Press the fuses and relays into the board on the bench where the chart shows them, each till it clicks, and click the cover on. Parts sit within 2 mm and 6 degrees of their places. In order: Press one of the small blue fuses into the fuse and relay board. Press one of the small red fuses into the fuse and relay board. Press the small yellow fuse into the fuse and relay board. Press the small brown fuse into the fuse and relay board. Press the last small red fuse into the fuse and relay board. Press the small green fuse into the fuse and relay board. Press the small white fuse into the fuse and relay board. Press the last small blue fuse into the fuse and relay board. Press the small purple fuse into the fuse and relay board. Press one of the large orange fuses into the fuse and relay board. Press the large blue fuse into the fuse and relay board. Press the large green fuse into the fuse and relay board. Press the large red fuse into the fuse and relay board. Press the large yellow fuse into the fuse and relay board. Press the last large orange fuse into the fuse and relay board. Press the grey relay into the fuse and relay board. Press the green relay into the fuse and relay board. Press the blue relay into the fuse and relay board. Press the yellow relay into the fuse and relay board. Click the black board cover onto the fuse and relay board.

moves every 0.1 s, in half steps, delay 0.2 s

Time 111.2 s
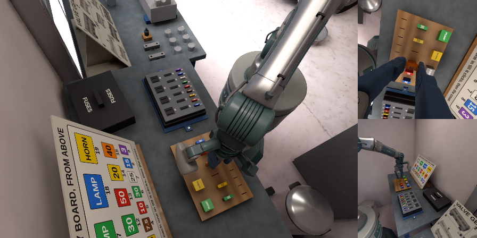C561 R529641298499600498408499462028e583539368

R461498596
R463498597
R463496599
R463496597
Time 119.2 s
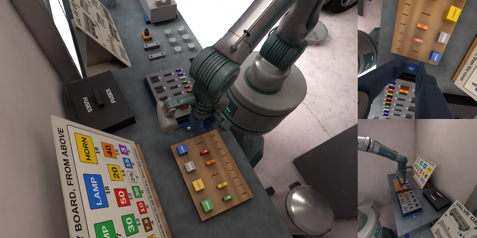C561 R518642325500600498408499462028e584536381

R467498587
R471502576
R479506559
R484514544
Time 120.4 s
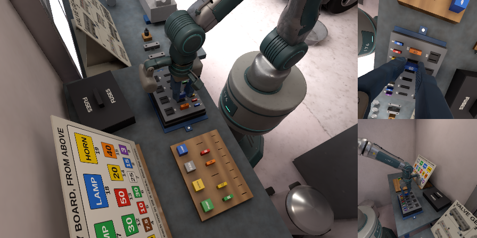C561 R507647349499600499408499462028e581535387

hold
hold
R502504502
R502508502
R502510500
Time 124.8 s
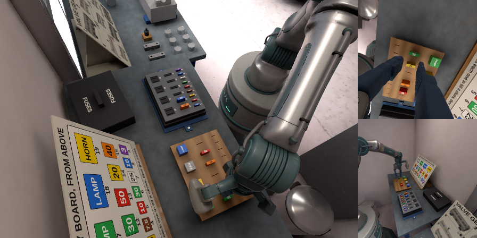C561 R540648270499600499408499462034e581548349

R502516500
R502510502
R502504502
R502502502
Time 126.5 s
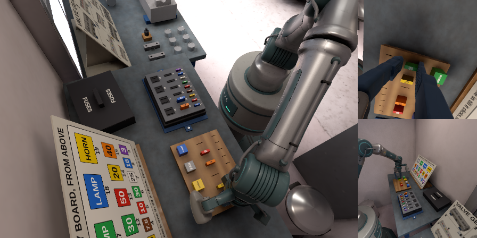C561 R541659269499600499408499462034e580551346

hold
hold
hold
hold
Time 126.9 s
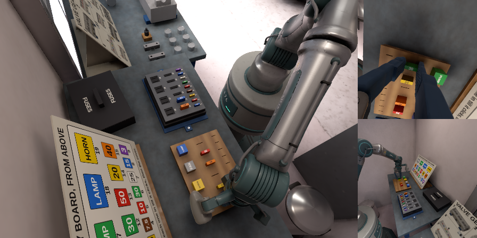C561 R541659269499600499408499462028e580551346

R502486502
R502472502
R502456502
R499448506
R495438517
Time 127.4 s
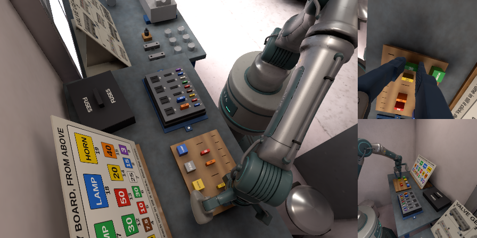C561 R541654269499600499408499462028e580550347

R487436534
R478452563
R468474585
R461490596
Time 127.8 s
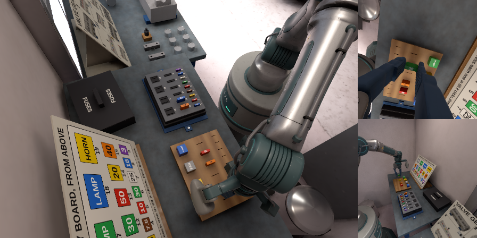C561 R537642278499600498408499462028e582545355

R463496599
R463498597
R463496597
R461496598
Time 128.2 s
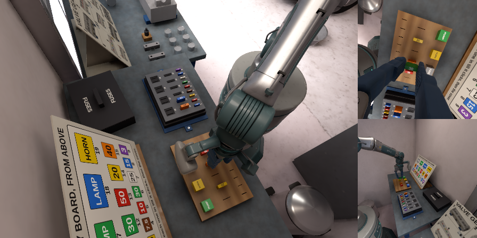C561 R529641299500600498408499462028e582540368

R463498599
R463498599
R463498597
R461496596
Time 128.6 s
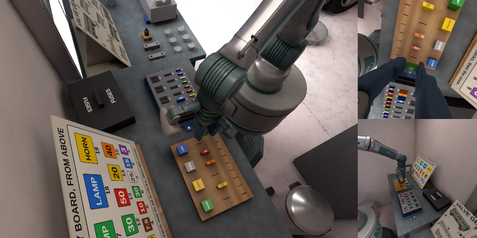C561 R521641317499600498408499462028e584537378

R461498596
R461498596
R463498597
R467498587
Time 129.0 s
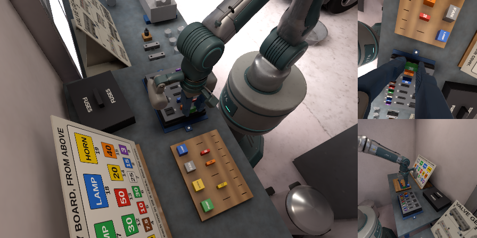C561 R513641337499600498408499462028e584535385

R472500574
R477506557
R484512542
R491516525
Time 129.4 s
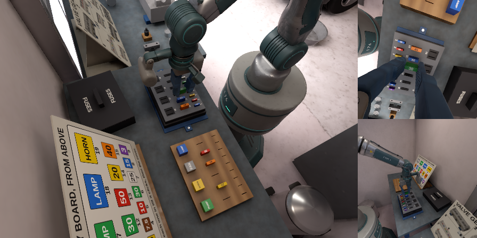C561 R506642353499600498408499462028e584535389

R496518511
R501514504
R502510502
R502506500
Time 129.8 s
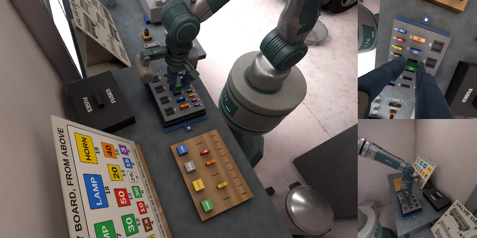C561 R505646357499600499408499462028e582535389

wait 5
R502498500
hold
hold
R502504500
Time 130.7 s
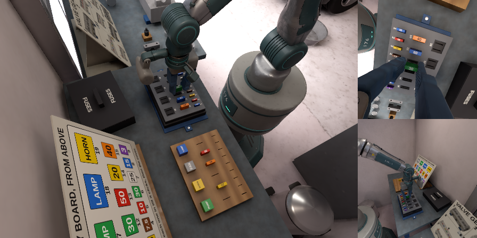C561 R505647356499600499408499462028e581535389

R502510500
R502512500
R502510500
R502510500
R502512500
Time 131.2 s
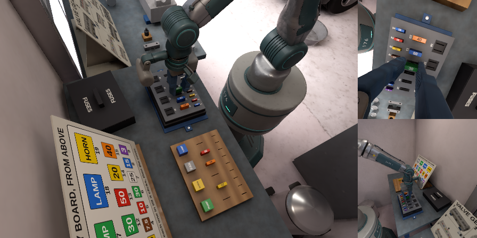C561 R505650356499600499408499462028e580536388

R502514500
R502516500
R502518500
R502522500
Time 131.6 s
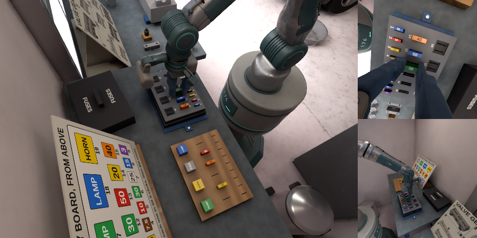C561 R505652356499600499408499462028e579536388

hold
hold
R502508500
R502502500500500500510
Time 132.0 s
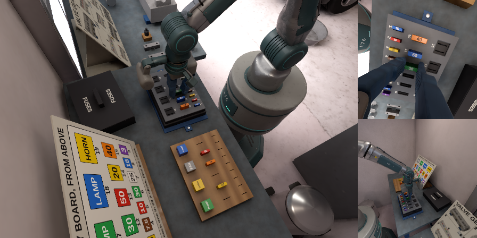C561 R504653356499600499408499462028e578536387

R502500500500500500506
R502498500
hold
R502492500
R500484500
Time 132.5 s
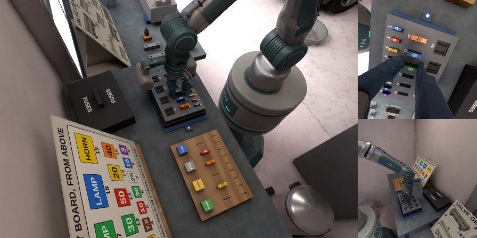C561 R504653356499600499408499462034e578536387

R500474498
R503466493
R508462479
R517470454
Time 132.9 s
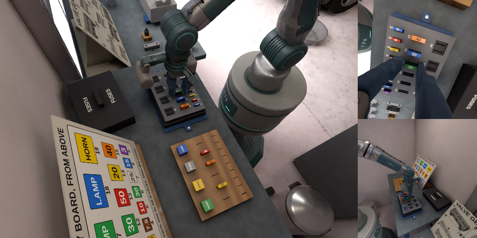C561 R505648355499600499408499462034e580536388

R529486430
R537496413
R542498406
R543498404
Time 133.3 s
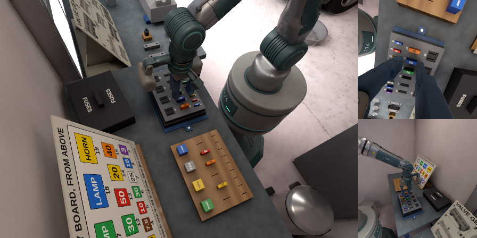C561 R509645344499600500408499462034e582536385

R542498406
R542498406
R542500408
R536504417
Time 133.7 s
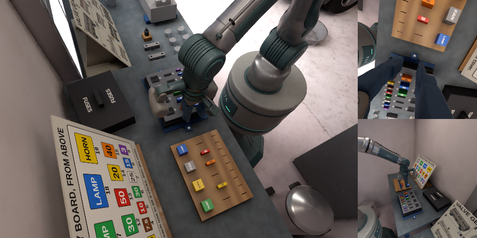C561 R518645324499600500408499462034e582537378

R529510430
R522518449
R517524466
R509524483
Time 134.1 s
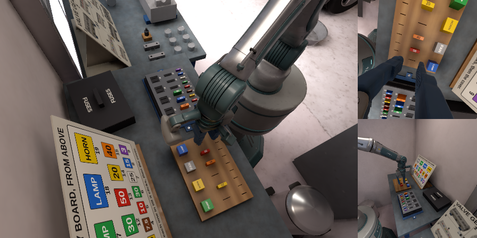C561 R525646307499600500408499462034e581539370

R505520495
R504514501
R502510502
R502506502
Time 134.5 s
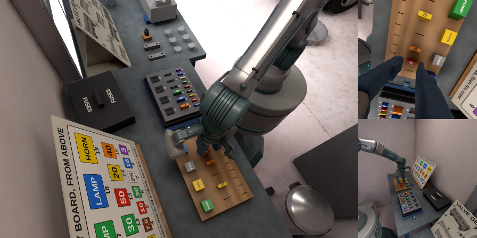C561 R527652303499600499408499462034e580541367

hold
hold
R502498502
hold
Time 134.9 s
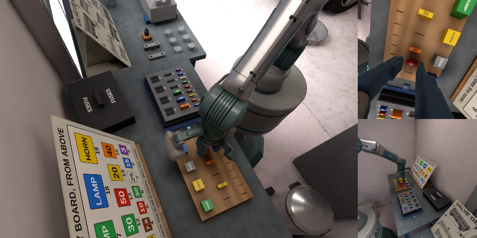C561 R527653303499600499408499462034e579541367

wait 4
R499496504
hold
hold
hold
R502506502
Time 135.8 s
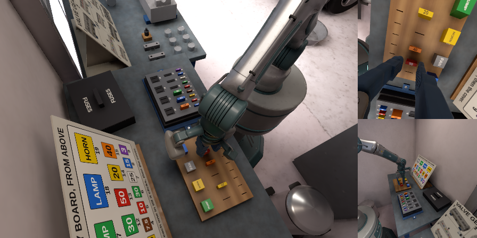C561 R526653303499600499408499462034e579541367

R502514502
R504518503
R504516503
R504514503
R502510502
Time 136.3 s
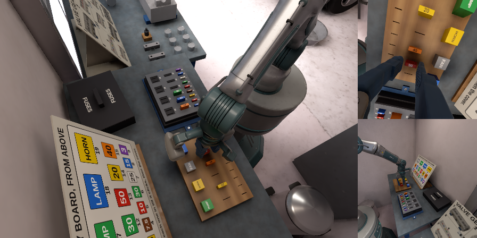C561 R527657303499600499408499462034e578542366

R504504503
R504500503
hold
hold
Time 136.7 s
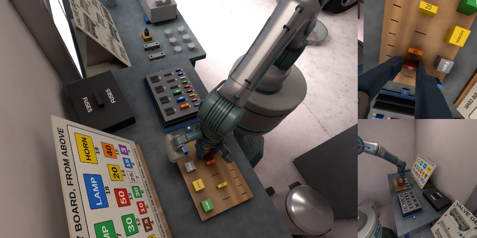C561 R527659304499600499408499462034e578542365

R502498502500500500483
hold
hold
hold
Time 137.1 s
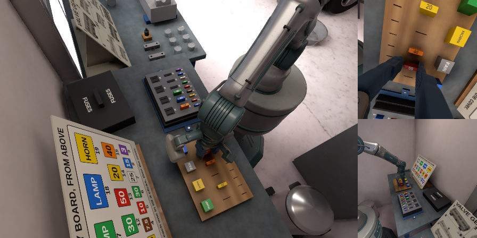C561 R527659304499600499408499462029e578542365

hold
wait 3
R502486502
R502472502
R502454502
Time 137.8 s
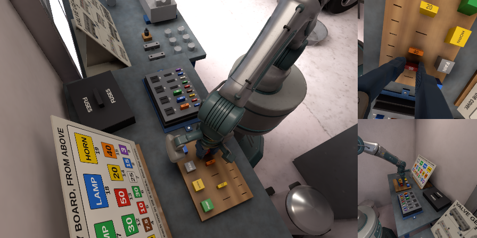C561 R527657304499600499408499462028e578542365

R499444504
R492436519
R484436540
R475454569
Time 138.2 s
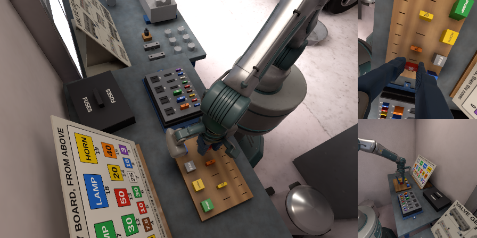C561 R526647305499600499408499462028e581539370

R466478591
R461492600
R460496602
R460498602
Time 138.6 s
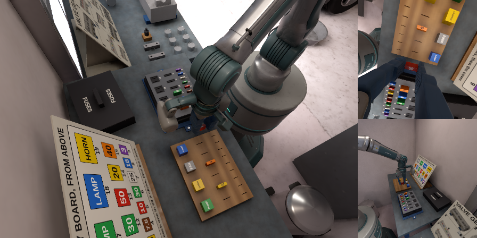C561 R518641325500600498408499462028e584536380

R460498602
R460498604
R460498602
R464500591
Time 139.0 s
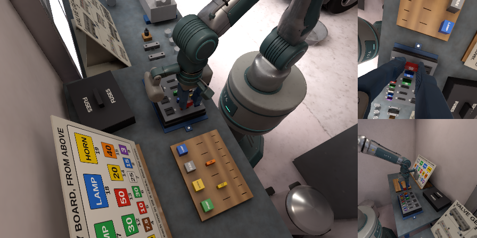C561 R510641343500600498408499462028e584535387

R469502578
R476506561
R483512546
R491518527
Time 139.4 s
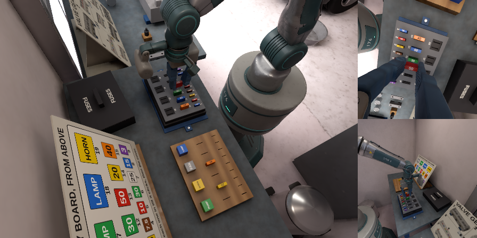C561 R503642361499600499408499462028e583535391

R495518513
R501514506
R502510502
R502506500
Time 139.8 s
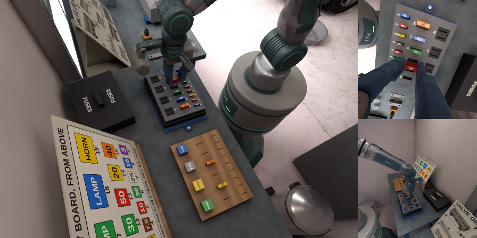C561 R502646364499600499408499462028e581535391

R502504500
hold
hold
hold
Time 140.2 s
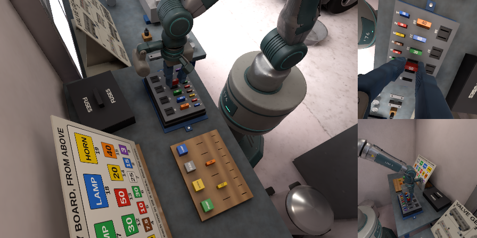C561 R502647364499600499408499462028e580535391

hold
hold
R502498498
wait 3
R502504500
R502510500
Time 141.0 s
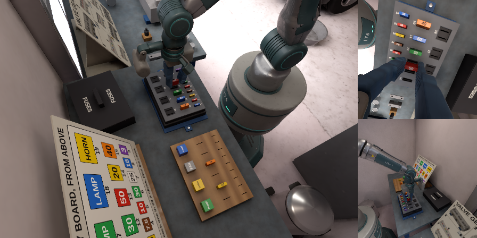C561 R502647364499600500408499462028e580535390

R502512500
R500510500
R502510500
R502510500
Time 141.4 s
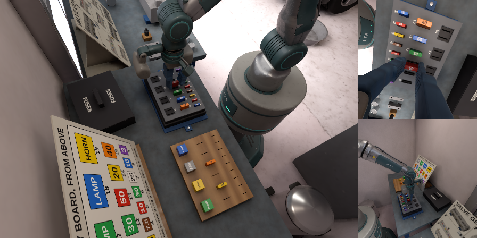C561 R502650364499600500408499462028e579536390

R502514500
R502516500
R502518500
R504520501
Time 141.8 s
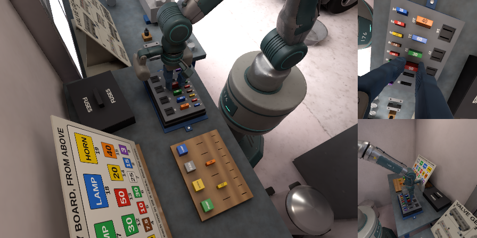C561 R501652364499600500408499462028e577536390

R504518501
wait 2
R502506500
R502500500500500500510
R502498500500500500506
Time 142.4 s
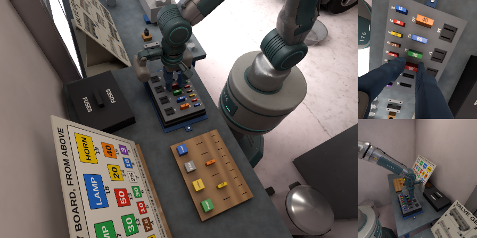C561 R501653364499600500408499462028e577536389

hold
R504496501
R502494500
R500484500
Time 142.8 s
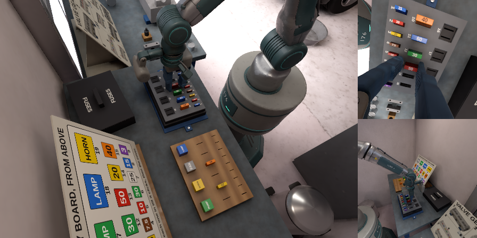C561 R501653364499600500408499462034e577536389

R500474498
R504466491
R508462477
R517470452
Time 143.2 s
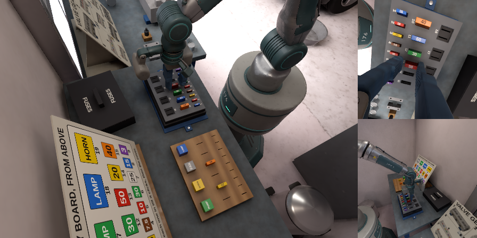C561 R502647362499600500408499462034e579536390

R530486428
R539496412
R543498404
R543498402
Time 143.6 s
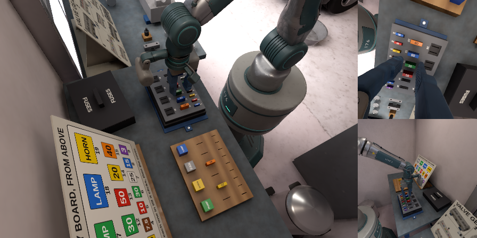C561 R508645346499600500408499462034e582535387

R543498402
R543498402
R541498402
R543498402
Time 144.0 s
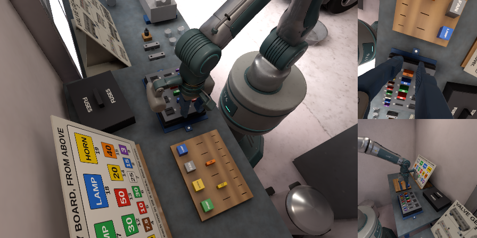C561 R516645328499600500408499462034e582536380

R543498402
R543498404
R541498404
R541500404
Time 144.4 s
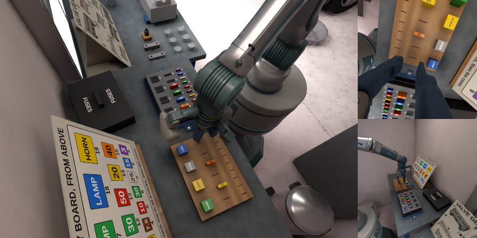C561 R525645307499600500408499462034e582539371

R540500406
R538504416
R532508429
R524516448
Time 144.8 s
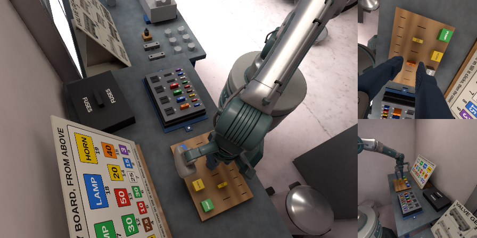C561 R534645286499600500408499462034e581543360

R515522464
R510524481
R505520495
R502516500
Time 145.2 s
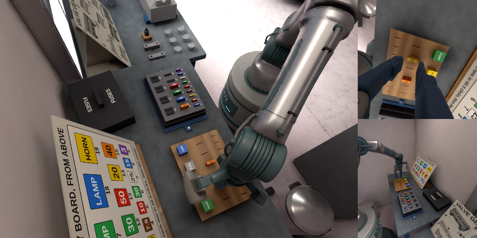C561 R537650278500600500408500462034e580547353

R502510502
R502506502
hold
hold
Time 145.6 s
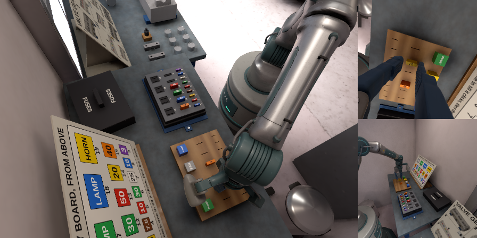C561 R537653277500600499408499462034e580547352

hold
hold
hold
R501498504
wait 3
R500504502
